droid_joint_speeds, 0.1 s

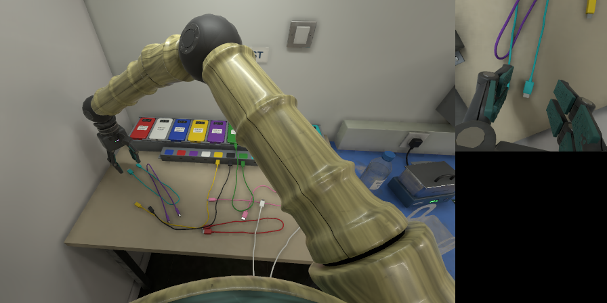R joints 111 -14 43 67 -40 -63 21, 767 252 871, -10 -7 -99, -57 82 0, 60. Torso joints 644. Base. Camera 130 -16 1495, 70 -14 -70, -19 -98 0

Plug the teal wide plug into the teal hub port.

[-0.07, 0.01, 0.01, 0.00, -0.08, 0.02, -0.01, 0.47, -0.004, 0.000, 0.000, 0.00]
